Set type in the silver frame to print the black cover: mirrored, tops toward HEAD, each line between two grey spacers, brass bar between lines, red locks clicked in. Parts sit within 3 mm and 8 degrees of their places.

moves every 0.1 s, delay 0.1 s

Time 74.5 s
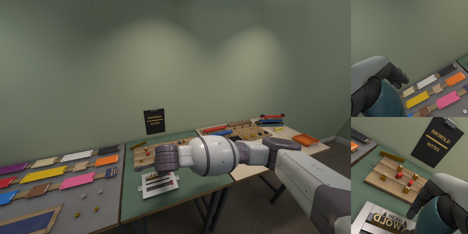C529 R481633351497600503483497599011t521536653i523581655m509554591e602587334 L373529298499600500534500406119t522514652i530370654m506370654e335537189

R490496542500495500500e496490505
R488500548501495500500e495491505
R488501551501494500500e494493505
R488500551501494500500e492494506
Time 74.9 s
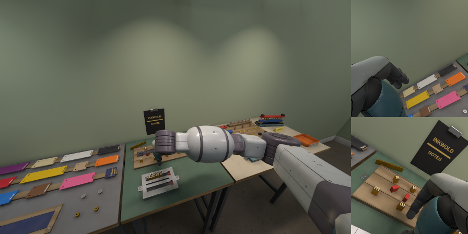C529 R478629366498600502477497597012t521535653i523581655m509554593e601583336 L373529298499600500534500406119t522514652i530370654m506370654e335537189

R488501551501494501500e490496506
R487502550501494501500e488497506
R488504549501494501500e486497506
R490505542501495501500
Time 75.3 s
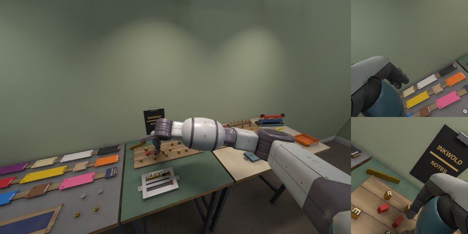C529 R472630390498600503468497595012t521535653i523581655m509554593e596581339 L373529298499600500534500406119t522514652i530370654m506370654e335537189

R492506532501496501500
R495505520
R498503509
R500502502
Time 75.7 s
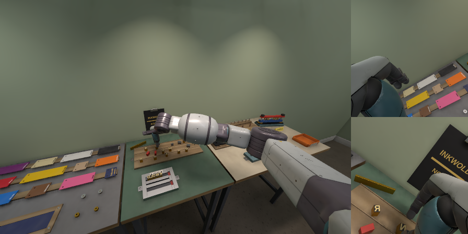C529 R469632404497600503462496593012t521535653i523581655m509554593e591581341 L373529298499600500534500406119t522514652i530370654m506370654e335537188

hold
hold
hold
R500503500
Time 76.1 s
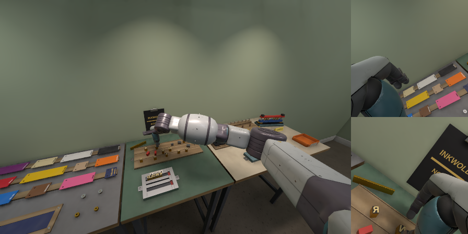C529 R469632404497600503462496593012t521535653i523581655m509554593e591581341 L373529298499600500534500406119t522514652i530370654m506370654e335537189

R500506499
R500510499
R500512499
R500512500
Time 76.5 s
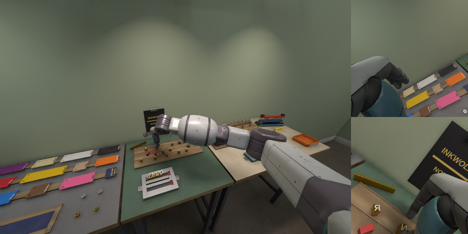C529 R469635404497600504462496593012t521535653i523581655m509554593e591582341 L373529298499600500534500406119t522514652i530370654m506370654e335537189

R500510500
R500507500
R500505500
Re500497501
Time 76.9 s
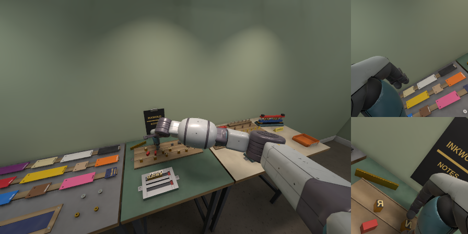C529 R469639404497600503462496593012t521535653i523581655m509554593e591584340 L373529298499600500534500406119t522514652i530370654m506370654e335537188

hold
hold
R500501500
hold
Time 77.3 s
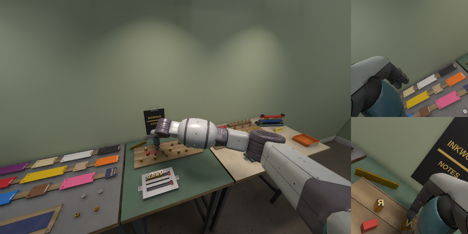C529 R469639404497600504462496593012t521535653i523581655m509554593e591584340 L373529298499600500534500406119t522514652i530370654m506370654e335537189

hold
Rt500504500i500497500
Rt500505500i500495500
Rt500505500
Rt500505500i500495500
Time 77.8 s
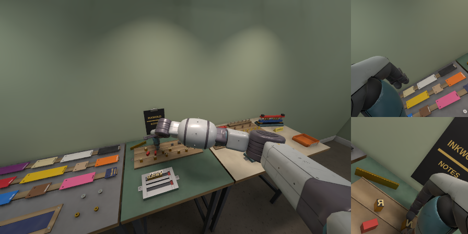C529 R469640404497600504462496593007t521538653i523578655m509554593e590584340 L373529298499600500534500406119t522514652i530370654m506370654e335537189

Rt500505500i500495500
Rt500502500i500499500
Rt501503499i501497499m500500499
Rm500500497
R500498500t501505499i501494499m500499496
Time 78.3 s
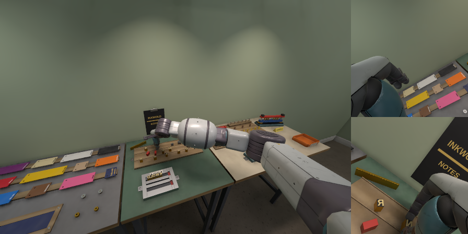C529 R469639404497600504462496593003t521541654i524576655m509554592e590584340 L373529298499600500534500406119t522514652i530370654m506370654e335537189

R500493500t500505499m500500496
R500486499m500500496
R501479498
R503478492500501499500
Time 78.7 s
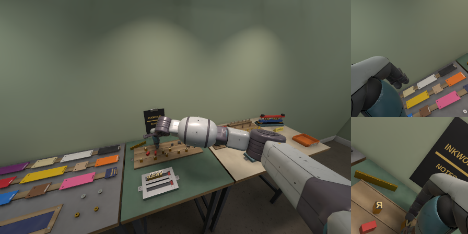C529 R469636404497600504463496593003t521541654i524575655m509554587e591583340 L373529298499600500534500406119t522514652i530370654m506370654e335537188

R506482482499502499500
R509491470498503499500e511495498
R513496460497505498500e514497496
R516499454496506498500e514500495
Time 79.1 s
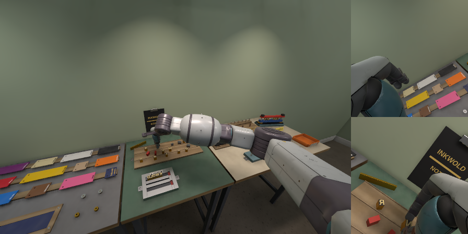C529 R472629395498600502466497594003t521541654i524575655m509554586e594580340 L373529298499600500534500406119t522514652i530370654m506370654e335537188

R516500451496506498500e513502494
R516501451496506498500e512503494
R515500452496506498500e510502495
R515503452496506498500e508504495
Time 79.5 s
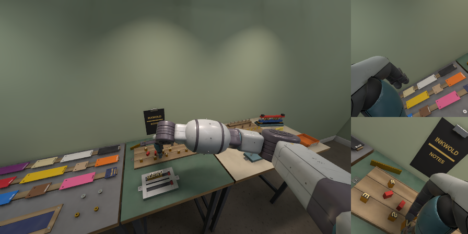C529 R478629374500600498474502597003t521541654i524575655m509554586e600581338 L373529298499600500534500406119t522514652i530370654m506370654e335537189

R515505454496506498500e507505495
R513505460496505498500e505505496
R510505470497504498500
R506505481
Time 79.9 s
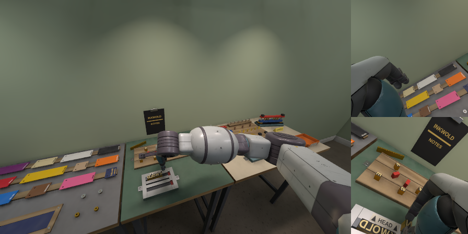C529 R484631358501600494481506598003t521541654i524575655m509554586e604583335 L373529298499600500534500406119t522514652i530370654m506370654e335537189

R503504491498501499500
hold
hold
hold
